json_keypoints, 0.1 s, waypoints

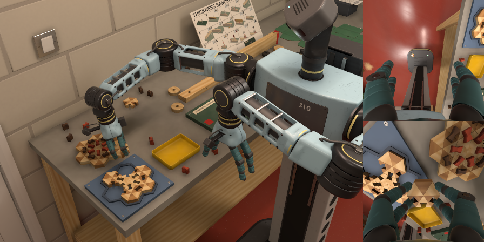R 425 -463 85, -14 8 -99, -50 -86 0, 42, tips 19 -29 131, 19 29 131, -19 29 131, -19 -29 131. L 345 -51 245, 0 0 -100, 0 -100 0, 112, tips 19 66 131, 19 -66 131, -19 -66 131, -19 66 131. Base. Camera 974 441 1001, -54 -58 -61, -71 70 -3
{"right": {"points": [441.6, -473.6, 203.3, 440.3, -436.8, 85.0, 409.4, -490.1, 84.9], "thumb": [19.2, -28.8, 130.7], "index": [18.6, 29.0, 130.5], "middle": [-18.6, 28.8, 130.8], "ring": [-18.6, -29.1, 130.9]}, "left": {"points": [344.9, -51.1, 364.9, 344.7, -116.7, 244.7, 344.7, 15.0, 245.0], "thumb": [18.6, 66.1, 131.0], "index": [18.6, -66.1, 131.0], "middle": [-18.6, -66.1, 131.0], "ring": [-18.6, 66.2, 131.0]}, "base": [0.0, 0.0, 0.000]}

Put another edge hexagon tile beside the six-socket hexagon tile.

{"right": {"points": [501.0, -422.9, 202.6, 484.4, -393.4, 85.0, 471.9, -439.4, 84.9], "thumb": [19.0, -24.5, 129.9], "index": [18.6, 21.4, 128.9], "middle": [-18.6, 21.1, 129.2], "ring": [-18.6, -21.1, 129.3]}, "left": {"points": [344.7, -51.0, 364.9, 344.6, -116.7, 244.8, 344.6, 15.0, 244.9]}, "base": [0.4, 0.0, 0.000]}
